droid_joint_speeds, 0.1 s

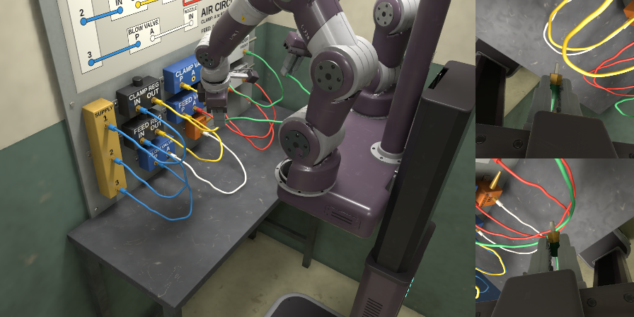R joints 25 -6 26 124 35 28 -18, 361 -262 1130, 30 16 -94, -55 -78 -31, 13. L joints -5 -15 43 110 26 36 20, 354 103 1128, 11 -27 -96, 55 -78 29, 13. Torso joints 821. Base. Camera -219 857 1693, 45 -67 -59, -81 -58 3

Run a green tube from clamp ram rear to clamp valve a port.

[0.04, 0.30, 0.04, -0.63, 0.26, 0.22, -0.79, 1.00, -0.26, 0.24, -0.02, -0.44, 0.02, -0.28, -0.30, 1.00, 0.000, 0.000, 0.000, 0.00]
